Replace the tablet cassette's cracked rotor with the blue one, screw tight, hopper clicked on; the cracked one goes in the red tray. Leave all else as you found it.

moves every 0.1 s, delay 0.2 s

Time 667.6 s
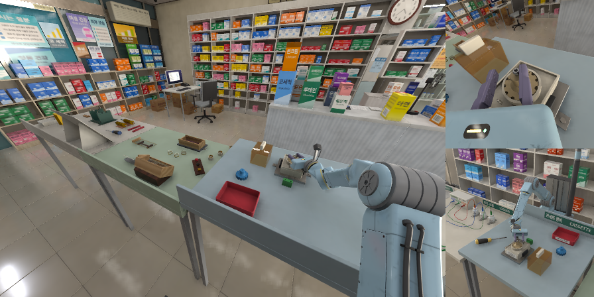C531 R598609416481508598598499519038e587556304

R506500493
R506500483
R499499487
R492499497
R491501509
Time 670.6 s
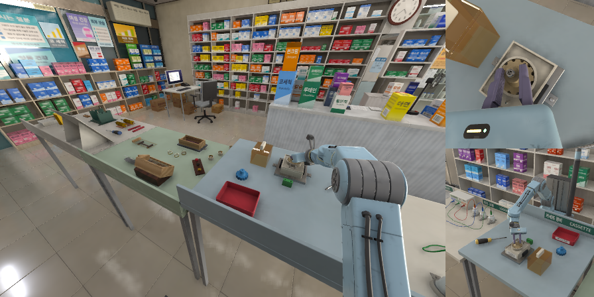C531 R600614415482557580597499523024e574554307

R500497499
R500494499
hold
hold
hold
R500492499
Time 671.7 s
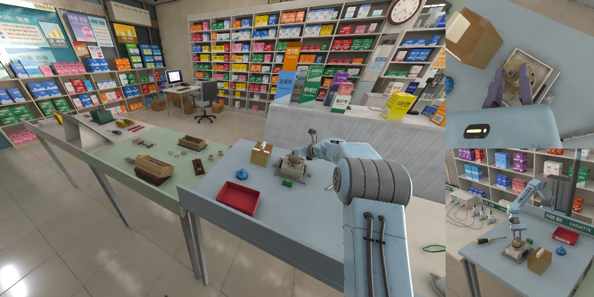C531 R599603415481557580597499523024e572551304

R457484472498490499500
R452491469498489499500
R450498467498488499500
R448502466498488500500
R449505466498488500500
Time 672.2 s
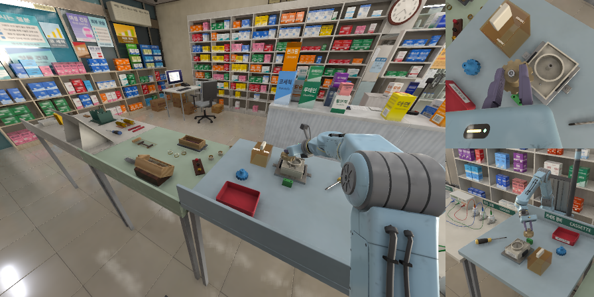C531 R574596399467560572590499543024e564539291

R450508467499488500500
R450512466499488500500
R451515467500488501500
R452518468500488501500
R452522468501488501500
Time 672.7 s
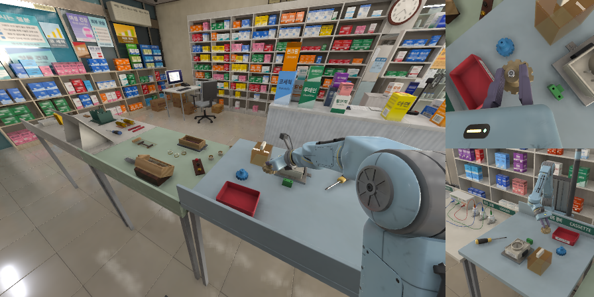C531 R547602381451561563579499561024e558531280

R455526469501488501500
R461531472501489502500
R469531478501490502500
R476530483502492501500
R488526491
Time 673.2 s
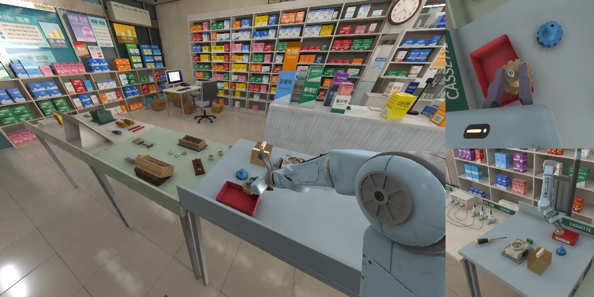C531 R526616366438558553565499576025e555531279

R496525497
R500517501
R501510500
R501506500500499500500
hold
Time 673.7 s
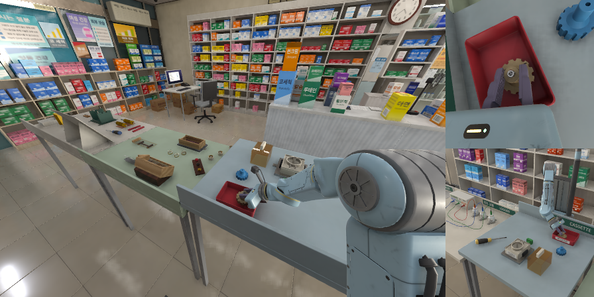C531 R523625365437557552563500577024e555534285

hold
hold
R500502500500500499510
R500500501500500499506
R502495501
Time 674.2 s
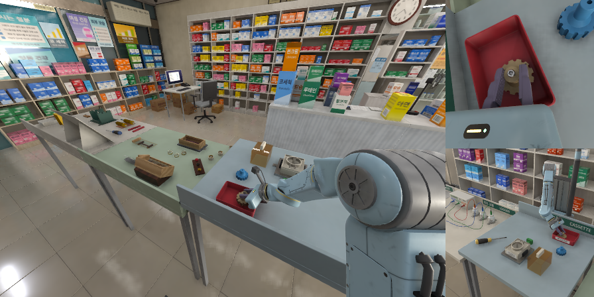C531 R523626365436557551563500578028e555534286

R504491500500500499495
R503489500
R500489500500500500494
R498494499
R498498498
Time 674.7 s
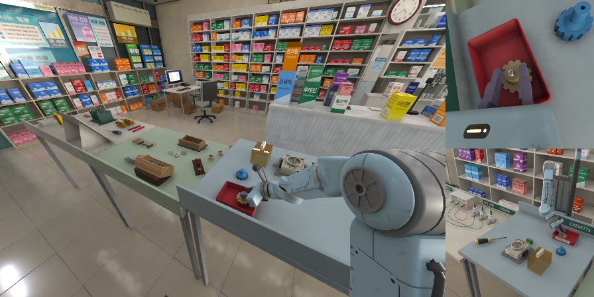C531 R524622365436557551563500578024e555533283

R498501497
R498502497500500500492
R498503498
hold
hold
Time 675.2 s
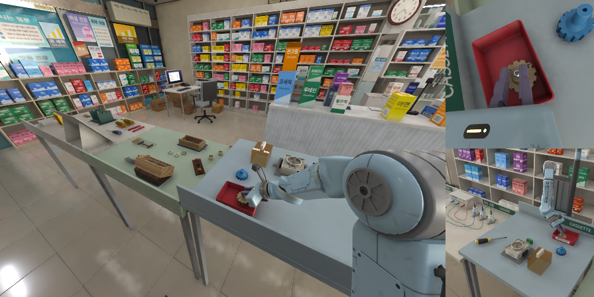C531 R523622364436557552563500578015e555532282

R500501499500500500492
R500501499500500500492
R500501500500500500488
hold
hold
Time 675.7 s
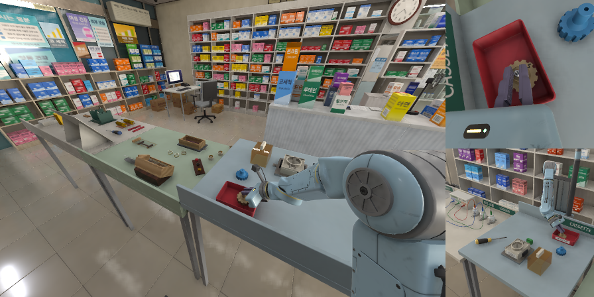C531 R523622363436557552563500578010e555532282

hold
R500490500
R500479503
R503476515500503499500
R507482530500507499500
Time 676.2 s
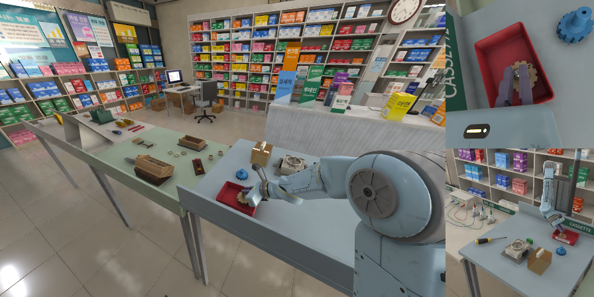C531 R523616365437557552563500577010e555531279

R509489542500509500500e495508515
R510493547500510500500
R510499548500510500500
R510504547501510500500
R509509540501508501500
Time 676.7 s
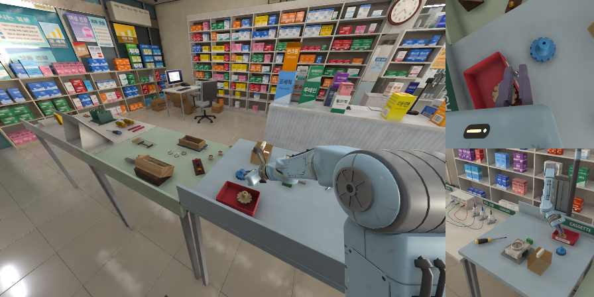C531 R528612385446558561574500567010e553535287

R507511530501507501500
R504511516
R501510505
R501506500
R501504499
